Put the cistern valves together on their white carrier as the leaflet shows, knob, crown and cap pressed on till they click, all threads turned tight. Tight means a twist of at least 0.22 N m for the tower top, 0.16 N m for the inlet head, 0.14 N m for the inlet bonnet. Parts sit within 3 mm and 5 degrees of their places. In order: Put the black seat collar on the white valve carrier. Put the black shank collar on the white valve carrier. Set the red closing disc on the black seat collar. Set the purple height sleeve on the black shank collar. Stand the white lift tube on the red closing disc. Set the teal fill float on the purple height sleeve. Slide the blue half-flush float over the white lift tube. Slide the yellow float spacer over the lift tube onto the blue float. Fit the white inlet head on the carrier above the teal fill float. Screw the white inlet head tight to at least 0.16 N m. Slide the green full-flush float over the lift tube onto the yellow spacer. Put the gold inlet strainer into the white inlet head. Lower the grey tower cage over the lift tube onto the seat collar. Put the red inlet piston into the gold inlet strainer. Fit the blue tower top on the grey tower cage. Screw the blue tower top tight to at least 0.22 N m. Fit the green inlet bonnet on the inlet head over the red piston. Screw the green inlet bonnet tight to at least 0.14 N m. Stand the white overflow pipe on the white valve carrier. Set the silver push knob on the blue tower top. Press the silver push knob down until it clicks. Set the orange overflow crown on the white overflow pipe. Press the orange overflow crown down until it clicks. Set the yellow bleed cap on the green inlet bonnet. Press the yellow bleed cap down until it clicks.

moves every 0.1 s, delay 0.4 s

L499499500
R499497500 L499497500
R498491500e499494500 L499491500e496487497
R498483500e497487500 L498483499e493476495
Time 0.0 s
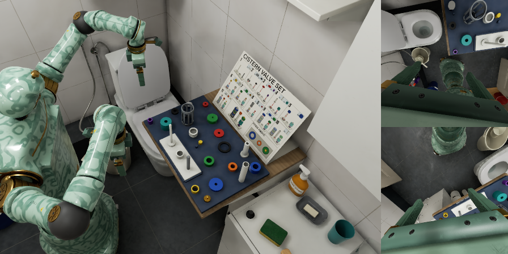C552 R439723386500600501485499599110e424676316 L446715484500600500515500401110e388680523

R498476499500500499500e496481500 L497476499500500499500e492471494
R498473499e495478501 L498472499e493471493
R499475500e495478501 L500475500e495473494
R500479501e496479501 L500479500e497476495
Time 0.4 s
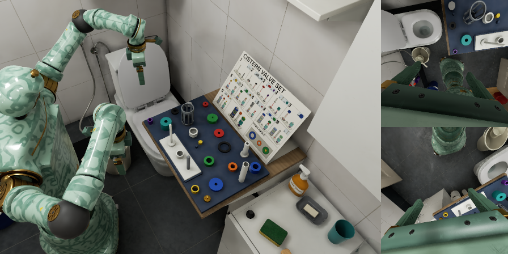C552 R439721386500600501485499599110e424676316 L446713484500600500515500401110e387678523

R500479500e496479501 L500479500e497477496
R500478500e496479501 L500478500e497476496
R499478500e496478501 L499478500e497476496
R500478500e496478501 L500478500e497476496
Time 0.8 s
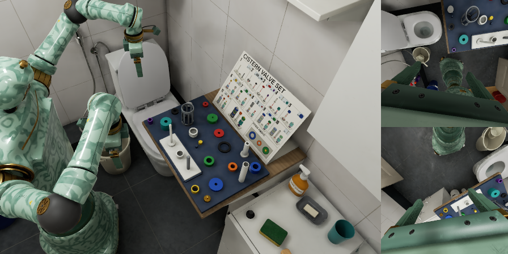C552 R438710386501600501485499599110e422667317 L445702484501600500515500401110e384666520

R500479500e496479501 L500479500e498477496
R501480500e496479501 L500480500e498478496
R500484500e498482500 L500484500e499481497
R500490500e500487500 L501490500500500500500e500485499
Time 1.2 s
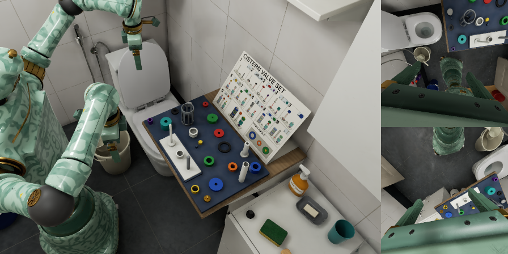C552 R439701386501600501485500599110e420658317 L445693484501600500515500401110e383655518

R500497500500500501500 L501497500
hold
R500500500
hold
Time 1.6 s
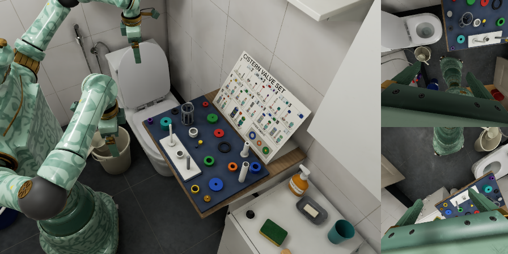C552 R439693386501600501485500599110e418649318 L445685484501600500515500401110e382646517

R499498500
B500500502
B502500509
B504501519
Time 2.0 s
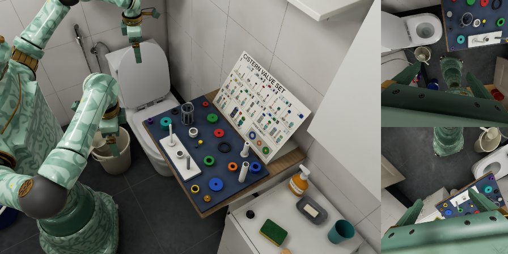C552 R439694386500600501485499599110e419648318 L446685484501600500515500401110e382645517

B506501530
B508502540
B511502550
B512503558
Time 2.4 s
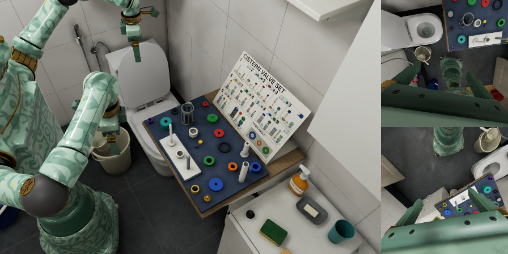C552 R440693388500600501483499599110e420648319 L445685486501600500516500401110e381645517

B513503565
B515504572
B516504577
B517504580
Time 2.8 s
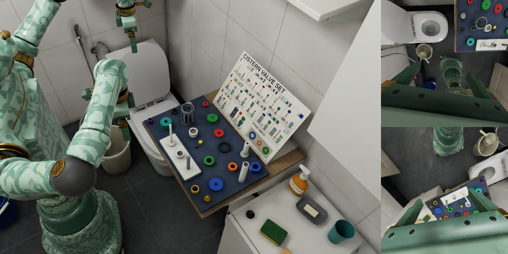C552 R445693402500600501471499596110e432648330 L437685500501600500529500404110e372645523

B517504581
B517504582
B516504581
B516504580
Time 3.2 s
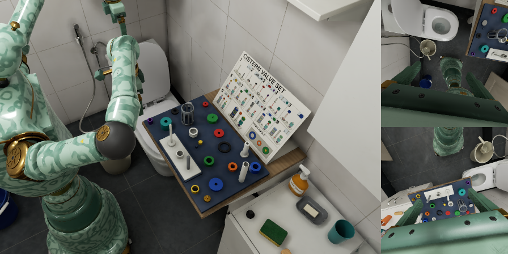C552 R449693425500600500454499589110e451648354 L423685520501600500546500411110e352645530

B515504575
B514503568
B513503562
B512502554
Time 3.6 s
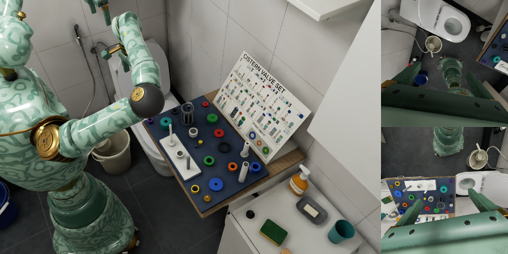C552 R447693457499600500432499573110e467648385 L397685542501600501568500427110e329645533

B510502545
B507501536
B505501525
B503501514
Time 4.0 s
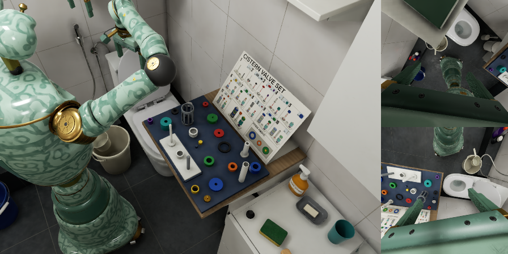C552 R440693480499600500419500559110e474648415 L375685554500600501581500441110e309645532

hold
hold
hold
hold
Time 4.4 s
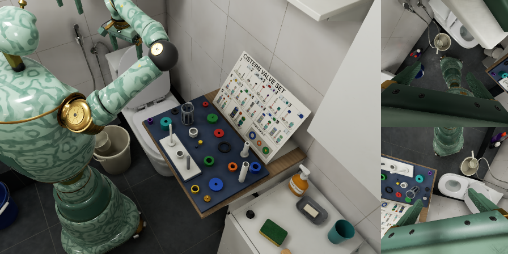C552 R435693491499600500414500551110e475648431 L363685558500600501586500449110e298645529

hold
R503493498499504500500
R508487495499508501500
R518490490498513502500
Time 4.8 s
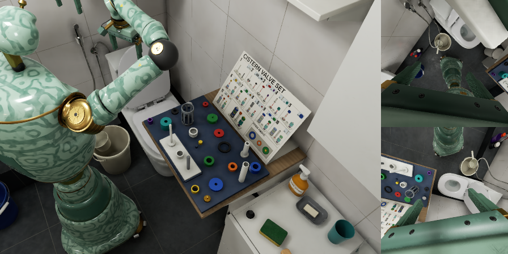C552 R435693491499600500414499551110e475648432 L363685558500600501586500449110e297645529

R529498484497517502500
R538507480497522502500
R543514478497524503494
R543520477497525504500
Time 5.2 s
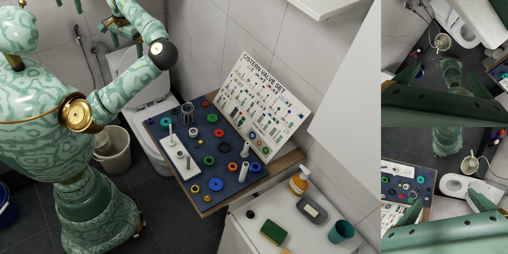C552 R437690490498600499418499557110e475647431 L363685558500600501586500449110e297645529

R543522477497526504488
R542524478497526504500
R541525479497525504488
R540526479498525504500
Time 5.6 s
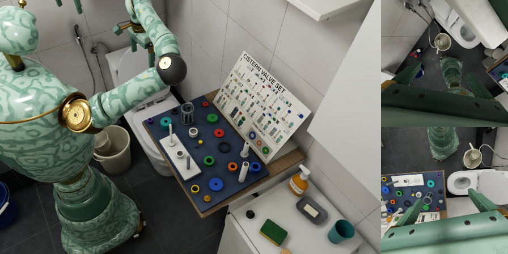C552 R453694481493600496440499580110e482651420 L363685558500600501586500449110e297645529

R539527479499525505494
R539528479500525505500
R539528480500525505494
R538528481500525504500
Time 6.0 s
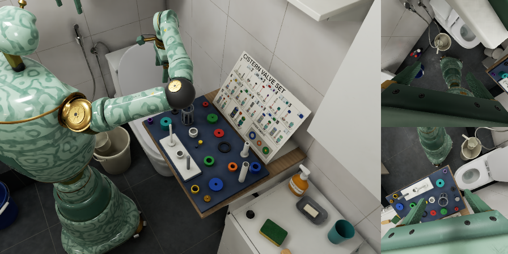C552 R471705472484599496474500596092e488661405 L363685558500600501586500449110e297645529

R538529481500525504495
R538530481501525504500
R537531481502525505500
R537532481502525504500
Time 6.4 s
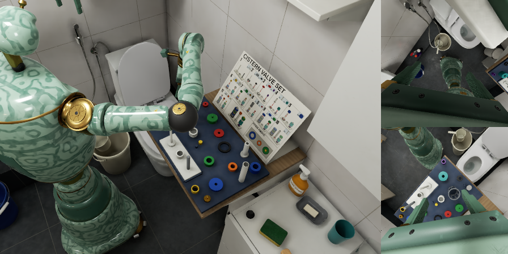C552 R487717462476597503511499599080e490672392 L363685558500600501586500449110e297645529

R537533481503525504500
R536533482503525504500
R535534482503525503497
R534535483504526503500
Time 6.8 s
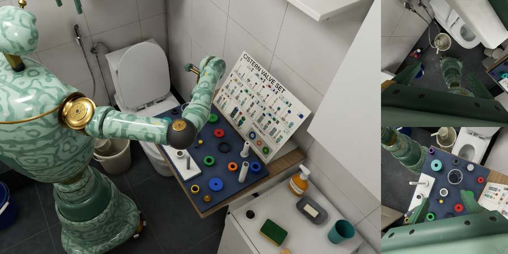C552 R503730454472595514546500589075e489680382 L363685558500600501586500449110e297645529

R533536483504526503500
R532538484505525502500
R530539486505525502500
R525539488504524502500
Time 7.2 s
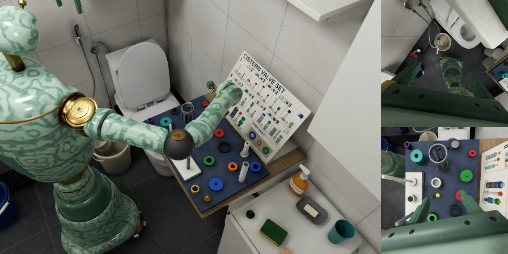C552 R518745446475593528575501566072e487685376 L363685558500600501586500449110e297645529

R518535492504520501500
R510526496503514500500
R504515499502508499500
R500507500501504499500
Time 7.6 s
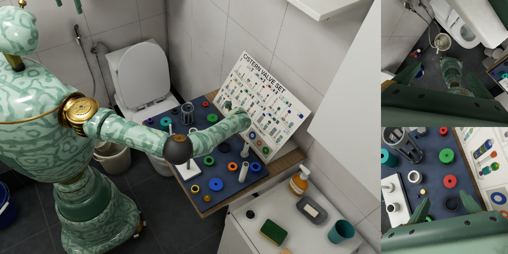C552 R531761438484590541594501534072e486688374 L363685558500600501586500449110e297645529

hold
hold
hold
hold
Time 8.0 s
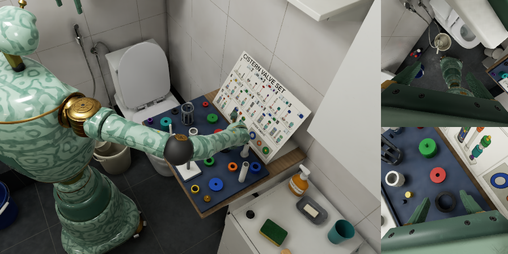C552 R535770436492588546599500517072e486690375 L363685558500600501586500449110e297645529

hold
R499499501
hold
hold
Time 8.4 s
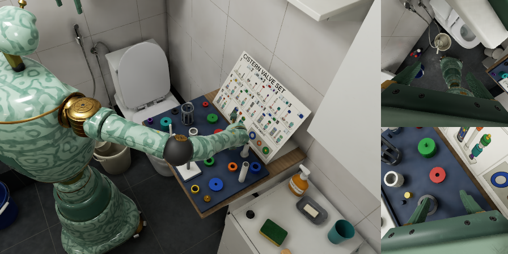C552 R535771436493588546599500516072e486690374 L363685558500600501586500449110e297645529

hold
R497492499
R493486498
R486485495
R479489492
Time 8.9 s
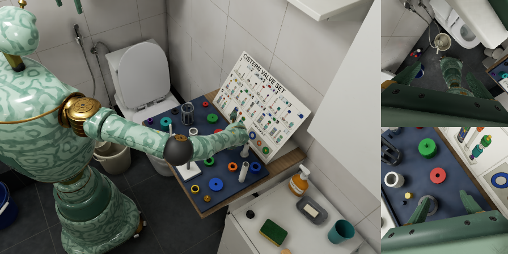C552 R535771436493588546599500516072e486690374 L363685558500600501586500449110e297645529

R475499492
R477508493499499500500
R484513495
R492512497
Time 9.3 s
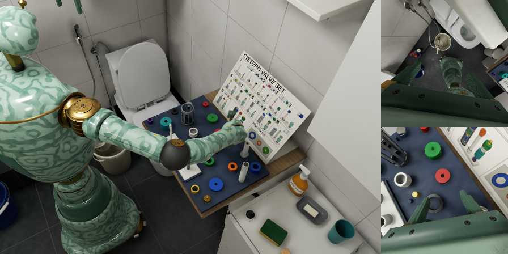C552 R531766435493588546599499516072e484689369 L363685558500600501586500449110e297645529

R497508498
R499503499500500500500
hold
hold
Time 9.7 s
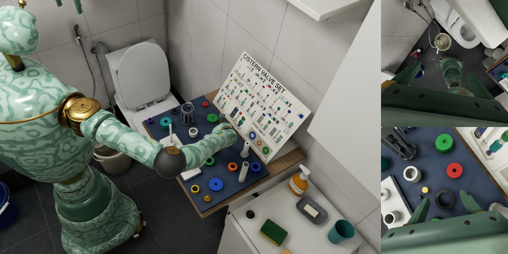C552 R523769433493589546599499517072e481688363 L363685558500600501586500449110e297645529

hold
hold
R501499500
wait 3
R499506499
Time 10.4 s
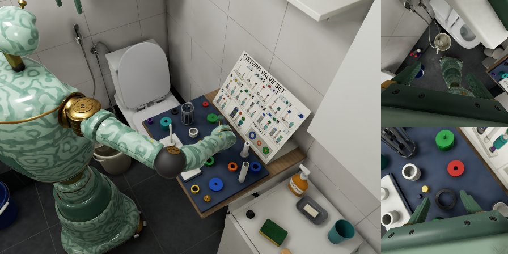C552 R522771433493589546599499517072e481688363 L363685558500600501586500449110e297645529

R499513499
R499514500
R500510500
R500504500
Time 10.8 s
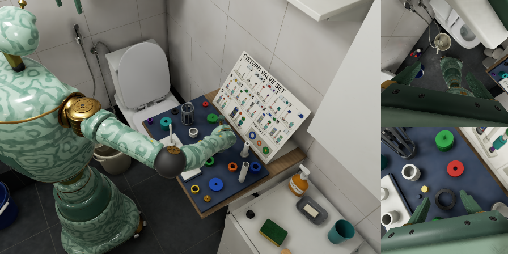C552 R523771433493589546599499517072e481688363 L363685558500600501586500449110e297645529

hold
hold
R500500500500501500481
R500500500
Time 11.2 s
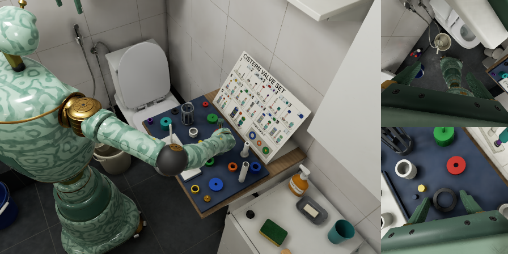C552 R522776433493589546599499517072e482689365 L363685558500600501586500449110e297645529

hold
hold
R499495499
R499488499500499500495
R496478500501497500500
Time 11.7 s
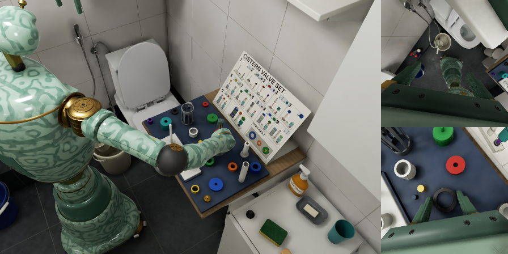C552 R522776433493589546599499516057e482689365 L363685558500600501586500449110e297645529

R489467501501493500500
R480461501500490500500
R472459502500488500500
R466460503500488500500e489498483
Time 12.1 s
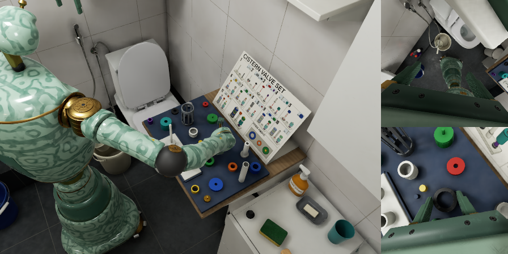C552 R522773432493589546599499517057e482689364 L363685558500600501586500449110e297645529

R462462503500488501500e489500485
R459464503500487501500e490500487
R457467504500487501500
R455469504500487501500
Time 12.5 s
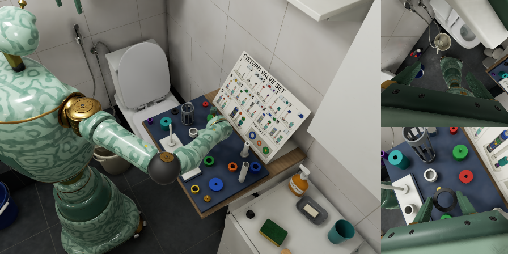C552 R513757434487588545595499531057e477687357 L363685558500600501586500449110e297645529

R453472504500487501500
R455478504500488501500
R459488503500489501500
R470498502500492501500
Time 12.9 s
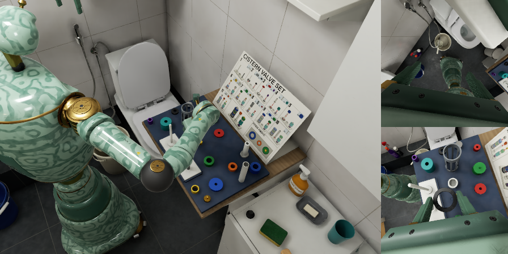C552 R496742436479588542588499547057e473686351 L363685558500600501586500449110e297644529

R483506501500494501500
R492508501
hold
hold
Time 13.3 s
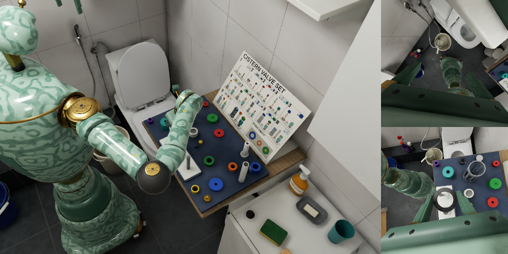C552 R479735438473588538580499560057e471685349 L363685558500600501586500449110e297644529

R500500499
hold
R500501500
R500502501
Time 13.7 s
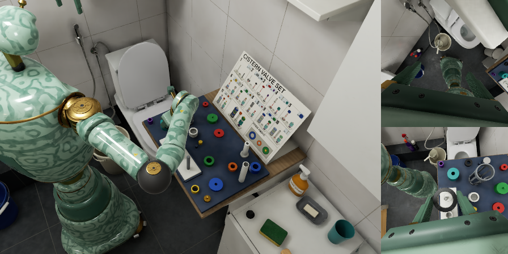C552 R476737438470588537577500563057e471685350 L363685558500600501586500449110e297644529

R500506501
R499513501e501505500
R499521500
R500529500
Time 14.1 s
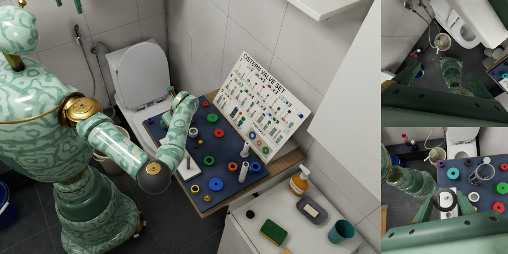C552 R476738438470588537577500563057e471685349 L363685558500600501586500449110e297644529

R500534499
R500536499
R500537499
R500536500
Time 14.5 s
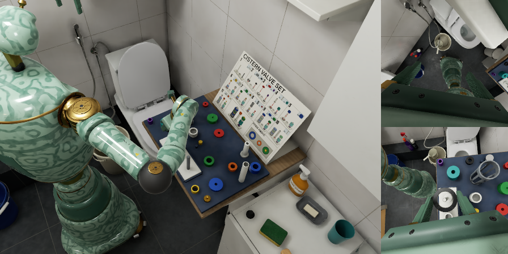C552 R476744438470588537577500563057e472687350 L363685558500600501586500449110e297645529

R500532500
R500525499
R500518499
R499511500
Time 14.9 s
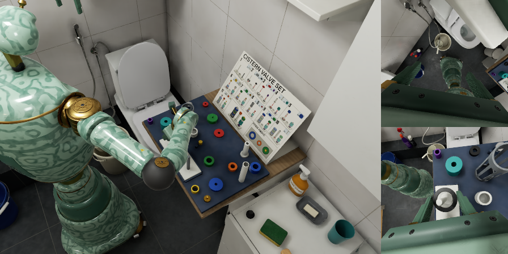C552 R476760438470588537577500564057e474687353 L363685558500600501586500449110e297644529

R499508500
R500507500
R500505499
R500502499
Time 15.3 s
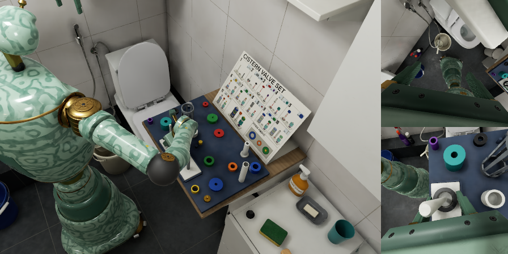C552 R476770438470588536577500563057e477687357 L363685558500600501586500449110e297645529

hold
R500500500
hold
R500500500500500500510
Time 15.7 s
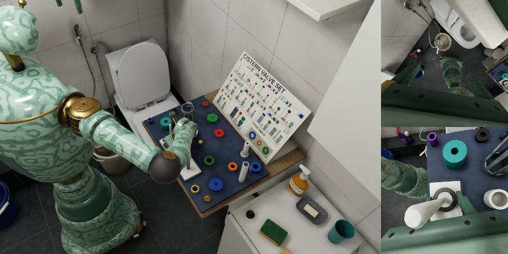C552 R476773438471588537577499563057e478687358 L363685558500600501586500449110e297645529

hold
hold
hold
hold
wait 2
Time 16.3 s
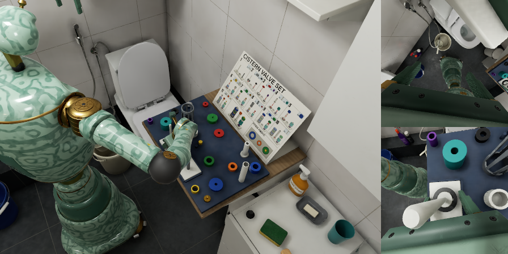C552 R476773438471588536577500563067e478687358 L363685558500600501586500449110e297645529

hold
R500494500500504500500
R500483500500511500500e491500486
R500471502500521500500e484500479
R500460506500531500500e480499475
R500455511500538500496e483499481
R501455518500541500500e493501492
R502461526500542500496e509503510
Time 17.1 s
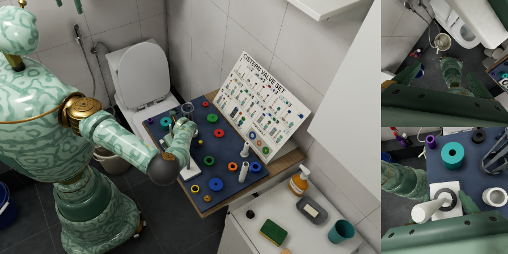C552 R476770438473588538582500558067e476687356 L363685558500600501586500449110e297645529

R503467535500543500500
R503478541500542500496
R504489546500542500500
R504500548501542500496
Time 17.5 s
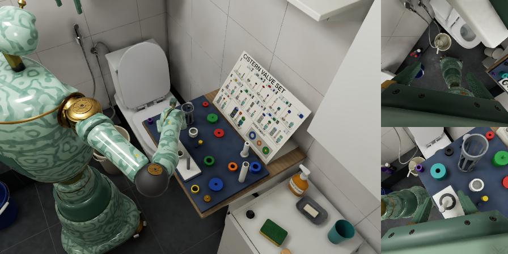C552 R476752443495588546599499511063e470687348 L363685558500600501586500449110e297645529

R503511547501542499500
R502521542500542499500
R502530537500542500500
R502536530500541500500e495510576
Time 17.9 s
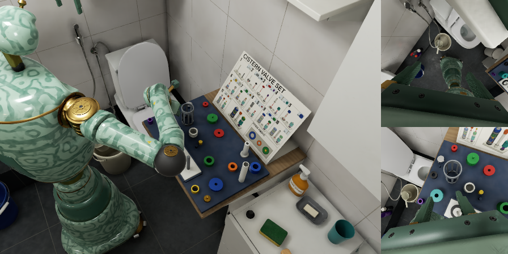C552 R478743459522589540588499453055e484686368 L363685558500600501586500449110e297644529

R501542523500541500500e489506569
R501539515500536500500e487504554
R500532508500529500500e488503539
R500522502500520500500e491503524
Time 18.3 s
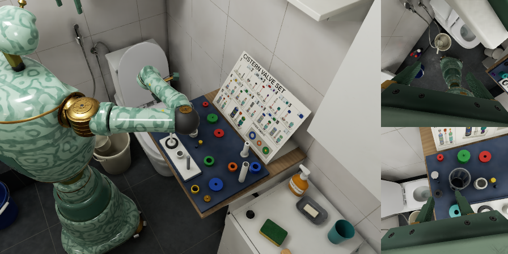C552 R480750477542588521545499411051e492688405 L363685558500600501586500449110e297644529

R500514500501513500500e494502514
R500508499500507500500e497500507
R500503500
hold
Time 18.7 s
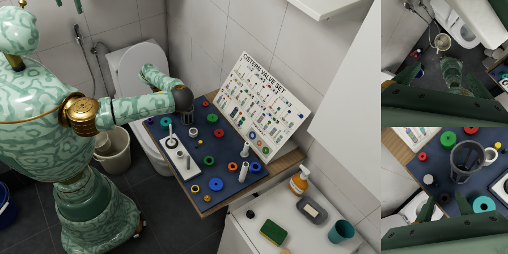C552 R480766485547588496495499400051e487690429 L363685558500600501586500449110e297645529

hold
hold
hold
R500507500501500500500
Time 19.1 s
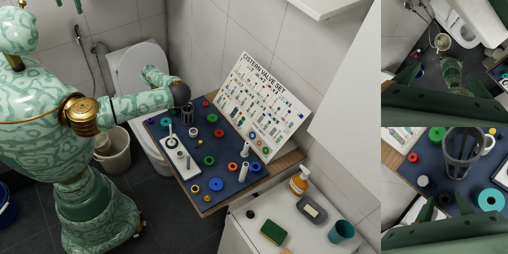C552 R481770485547588490482499402051e485691433 L363685558500600501586500449110e297645529

R500513500
R500513500
R500509500500500500481
R500504500
hold
